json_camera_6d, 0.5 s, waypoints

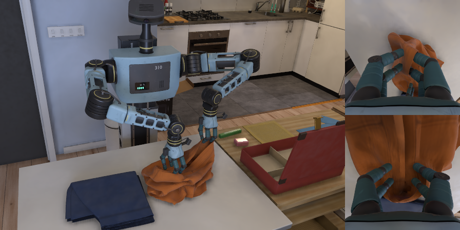R 0 233 1329, -5 88 47, 62 40 -67, 41, tips 18 -29 131, 19 29 131, -19 28 131, -19 -28 131. L 159 114 1428, -4 88 47, 36 45 -81, 0, tips 19 8 128, 19 -3 127, -19 -5 128, -19 7 129. Base. Camera 1677, 4 -88 -47
{"right": {"position": [0.000, 0.233, 1.329], "rotation": [0.779, -0.262, 0.569, 0.624, 0.397, -0.673], "gripper": 0.041, "thumb": [0.018, -0.029, 0.131], "index": [0.019, 0.029, 0.131], "middle": [-0.019, 0.028, 0.131], "ring": [-0.019, -0.028, 0.131]}, "left": {"position": [0.159, 0.114, 1.428], "rotation": [0.931, -0.135, 0.340, 0.363, 0.452, -0.815], "gripper": 0.000, "thumb": [0.019, 0.008, 0.128], "index": [0.019, -0.003, 0.127], "middle": [-0.019, -0.005, 0.128], "ring": [-0.019, 0.007, 0.129]}, "base": [0.000, 0.000, 0.000]}

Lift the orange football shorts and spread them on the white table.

{"right": {"position": [-0.015, 0.253, 1.327], "rotation": [0.779, -0.263, 0.569, 0.625, 0.396, -0.673], "gripper": 0.041, "thumb": [0.018, -0.029, 0.131], "index": [0.019, 0.029, 0.131], "middle": [-0.019, 0.029, 0.131], "ring": [-0.019, -0.029, 0.131]}, "left": {"position": [0.159, 0.113, 1.428], "rotation": [0.931, -0.135, 0.340, 0.363, 0.453, -0.814], "gripper": 0.000, "thumb": [0.018, -0.014, 0.115], "index": [0.019, 0.027, 0.103], "middle": [-0.019, 0.027, 0.103], "ring": [-0.019, -0.027, 0.103]}, "base": [-0.001, 0.000, 0.000]}
